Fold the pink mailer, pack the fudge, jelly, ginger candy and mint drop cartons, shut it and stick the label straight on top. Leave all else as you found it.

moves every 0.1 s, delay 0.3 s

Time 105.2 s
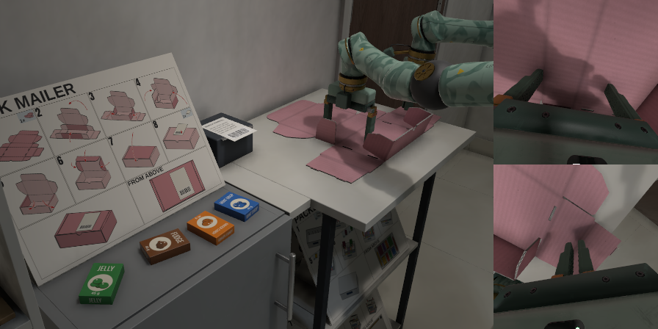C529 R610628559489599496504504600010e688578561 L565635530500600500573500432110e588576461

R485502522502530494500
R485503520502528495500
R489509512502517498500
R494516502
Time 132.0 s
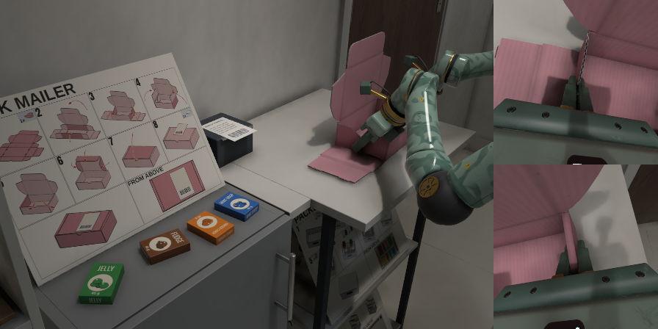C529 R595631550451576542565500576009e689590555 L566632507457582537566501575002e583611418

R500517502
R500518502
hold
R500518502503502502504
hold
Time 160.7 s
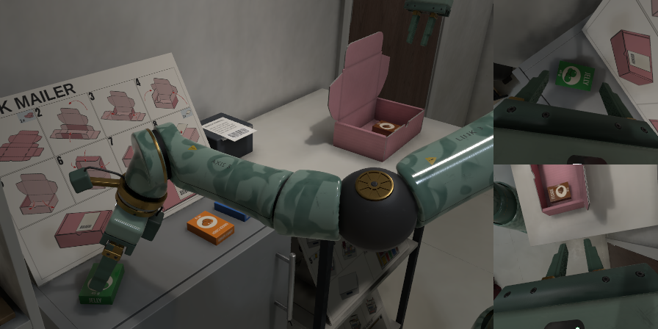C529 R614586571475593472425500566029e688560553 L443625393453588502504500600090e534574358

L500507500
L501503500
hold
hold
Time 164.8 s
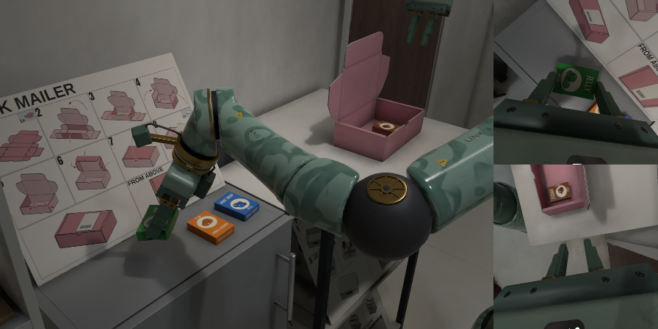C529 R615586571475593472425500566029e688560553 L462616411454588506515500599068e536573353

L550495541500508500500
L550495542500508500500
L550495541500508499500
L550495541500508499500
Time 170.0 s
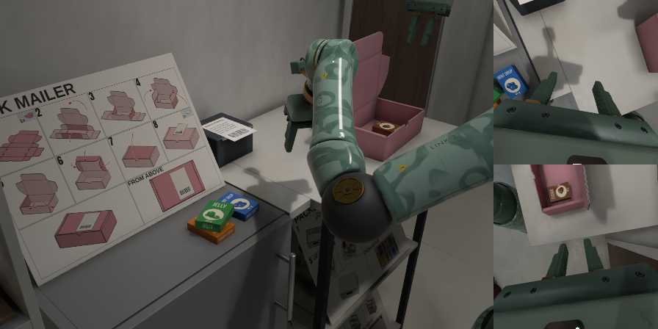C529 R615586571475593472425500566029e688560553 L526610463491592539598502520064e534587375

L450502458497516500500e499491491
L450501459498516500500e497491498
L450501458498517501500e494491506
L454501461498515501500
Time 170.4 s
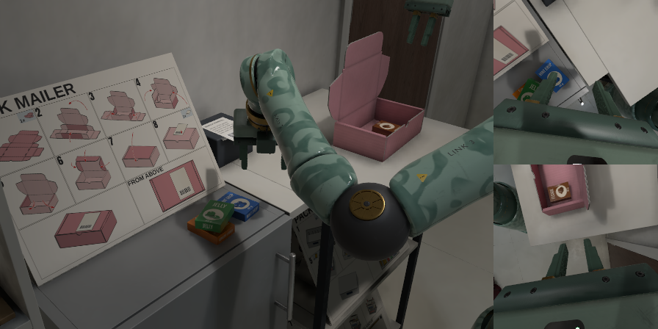C529 R615586571475593472425500566029e688560553 L505611446501593537600501495064e535583363

L471501476498509501500
L490501491
L500500499499501501500
hold
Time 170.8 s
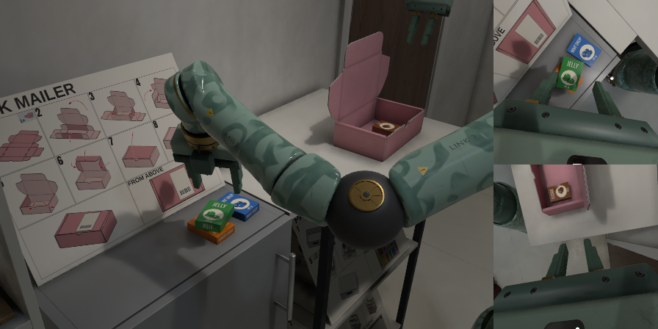C529 R615586571475593472425500566029e688560553 L484612428511593534596500471064e533579365

hold
hold
hold
L501499501
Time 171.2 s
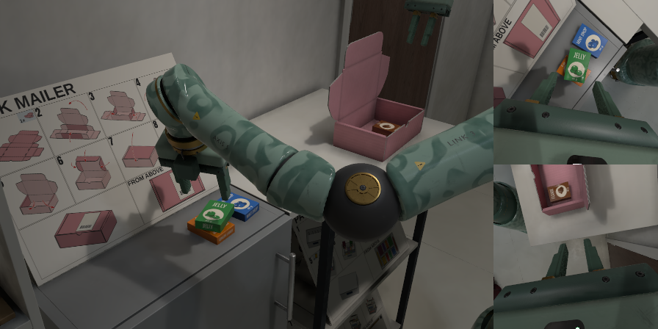C529 R615586571475593472425500566029e688560553 L481612426511594533595500468064e532578366

hold
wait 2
L503511504
L506522509
L508528511500501500500
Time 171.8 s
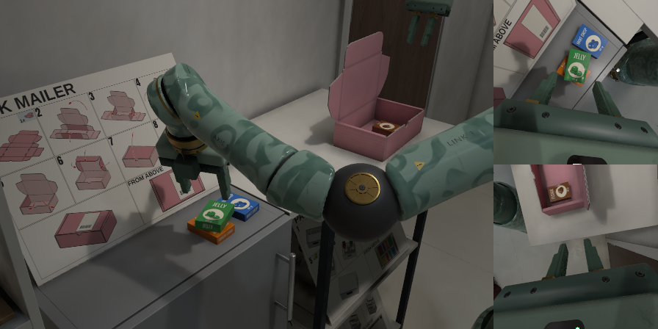C529 R615586571475593472425500566029e688560553 L482612426511594533595500468064e532578366

L507526510
L505524507
L503521504
L501515502
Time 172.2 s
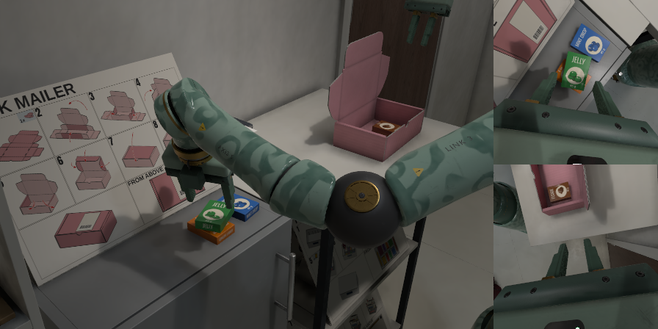C529 R615586571475593472425500566029e688560553 L484620429511594533595500468064e534582368

L500507500
L500502499
hold
hold
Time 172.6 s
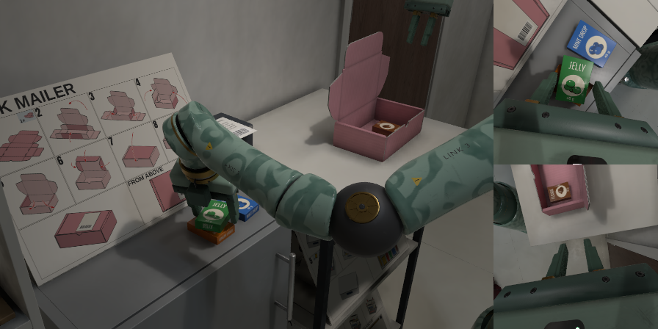C529 R615586571475593472425500566029e688560553 L485629432512594533595500467064e535586369

L500500500500501500480
hold
L501499500
hold
hold
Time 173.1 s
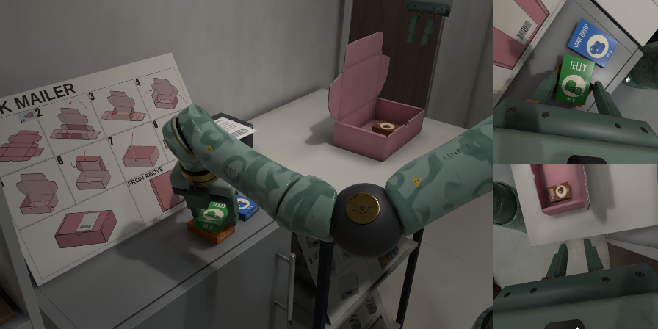C529 R615586571475593472425500566029e688560553 L485630432511594533594500467064e535587369

hold
hold
hold
hold
hold
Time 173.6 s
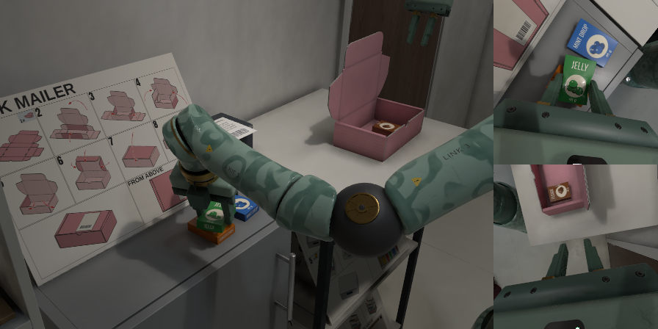C529 R615586571475593472425500566029e688560553 L485630432512594533594500467045e535587369

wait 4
L500500500500500500497
L500500500500500500496
hold
L501494500
L503472501500498500500
L509453506500496500500
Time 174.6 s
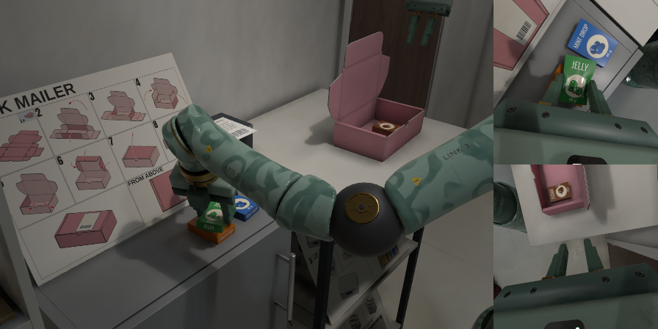C529 R615586571475593472425500566029e688560553 L485630432512594533594500467042e535587370

L524459518500490500503
L539475530500484500500
L547488536500480499500e502505498
L549493538500479499497e502507505
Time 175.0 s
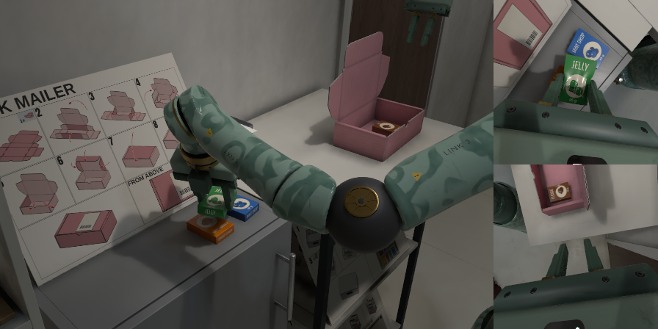C529 R614586571475593472425500566029e688560553 L485622432511594533595500469042e534583368

L549495538500479499500e500506512
L549495537500479499500
L549495537501479499500
L549495537501479500500
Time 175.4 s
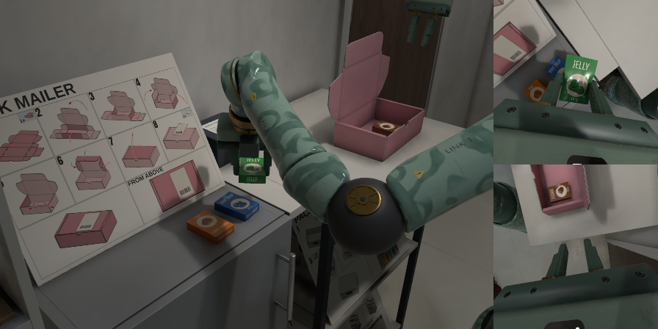C529 R615586571475593472425500566029e688560553 L504613447501594534600500496043e534583366

L549495537500479500500
L549495537500479499500e498499548
L548495538501479499500e501497553
L547496538501481499500e504493556
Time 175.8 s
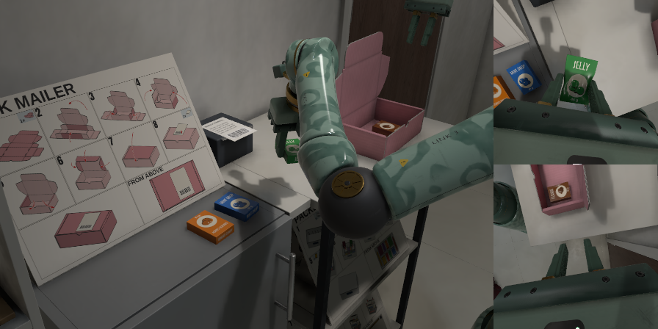C529 R615586571475593472425500566029e688560553 L522611461492594533597500523043e533584377

L545498540500485500500e509491558
L544500543500488500500e515492559
L542500545501490499500e520492557
L541500545501491499500e526493555
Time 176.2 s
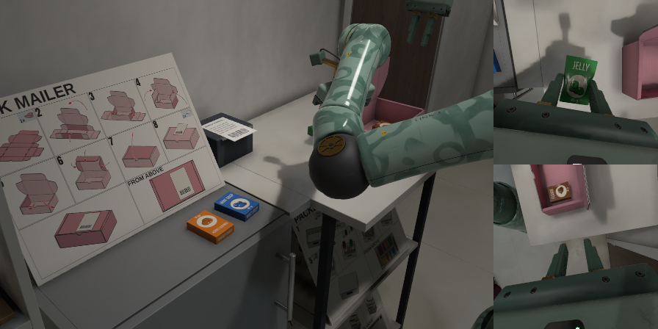C529 R615586571475593472425500566029e688560553 L545609479481594529584500554043e533582399

L541500546501491500500e532493553
L540504544501492500500
L536516539501493500500
L528531531501494499500
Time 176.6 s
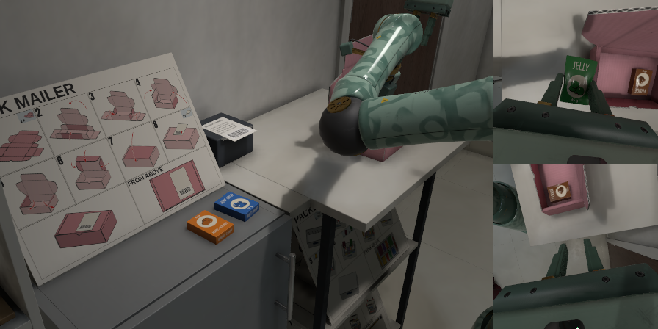C529 R615586571475593472425500566029e688560553 L563609498477594525574500567043e541578424

L516547517501497499500
L505553505
L500539499
L499519499
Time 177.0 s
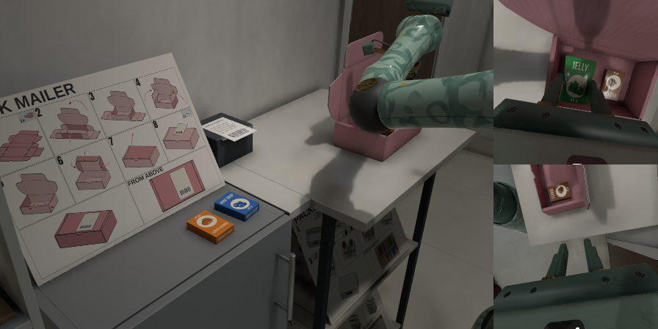C529 R615586571475593472425500566029e688560553 L578616515474594522566501575043e556579441

L499507499
hold
hold
L500500499
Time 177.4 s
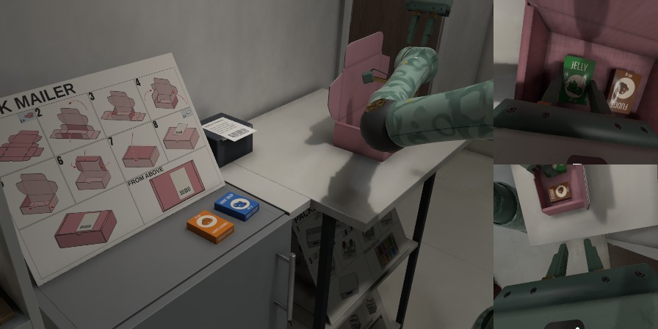C529 R615586571475593472425500566029e688560553 L579632517474594522566500575043e561587440

hold
hold
L500500499
hold
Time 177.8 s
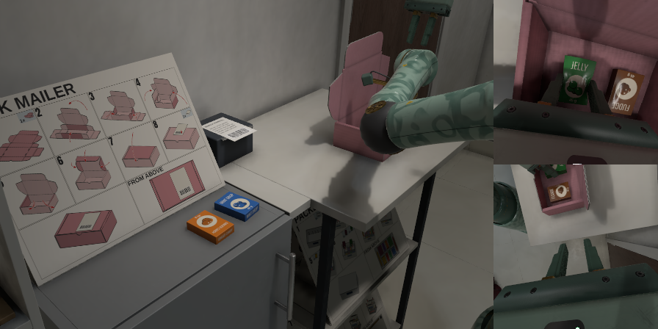C529 R615586571475593472425500566029e688560553 L579633517474594523566500575043e561588439

hold
L500500499500500500519
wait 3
L500493499
L501470499
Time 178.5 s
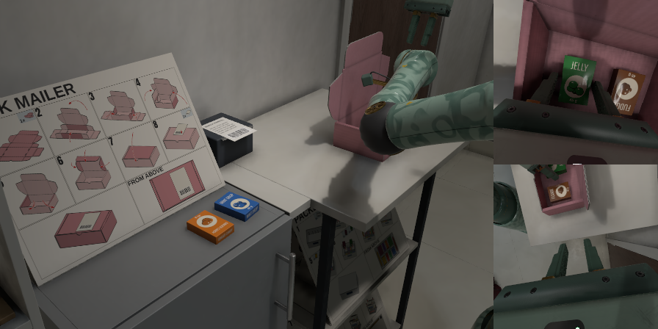C529 R615586571475593472425500566029e688560553 L579633516474594523566500575062e560588439

L500450495
L492448485
L479460473
L466477462
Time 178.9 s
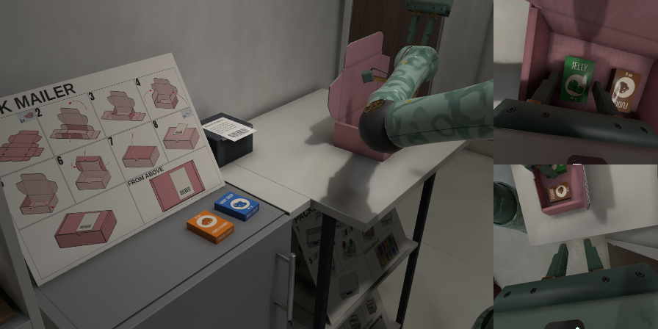C529 R615586571475593472425500566029e688560553 L579628516474594523566500575062e559586440

L458491455499499500500e463499458
L455498452e466504451
L456499452e471503448
L456499453e475502445
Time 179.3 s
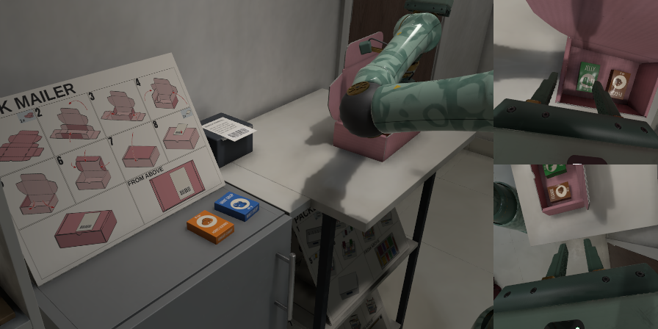C529 R615586571475593472425500566029e688560553 L571611506474594524566499575062e548577433

L455500452499500500503e480503443
L454502453e486504443
L453504454499499500500e491504443
L453504456e495503445
